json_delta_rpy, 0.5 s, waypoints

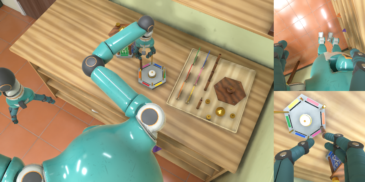R 444 -408 159, 0 6 -100, 51 86 5, 20, tips 0 -19 146, 12 18 147, -12 18 147. L 300 146 377, 0 0 -100, 0 -100 0, 126, tips 0 75 145, 12 -74 147, -12 -74 147. Base. Camera -225 -51 1257, 41 -19 -89, -47 -88 -3

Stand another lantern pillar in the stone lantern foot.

{"right": {"position": {"x": -150.2, "y": -133.3, "z": 10.7}, "rotation": {"roll": -2.0, "pitch": -0.1, "yaw": 2.7}, "thumb": {"thumb_x": 0.0, "thumb_y": -0.3, "thumb_z": 0.0}, "index": {"index_x": 0.0, "index_y": 0.2, "index_z": -0.2}, "middle": {"middle_x": 0.0, "middle_y": -0.1, "middle_z": 0.0}}, "left": {"position": {"x": -0.1, "y": -0.1, "z": -0.4}}, "base": {"forward": 0.4, "left": -0.1, "turn_left": 0.0}}
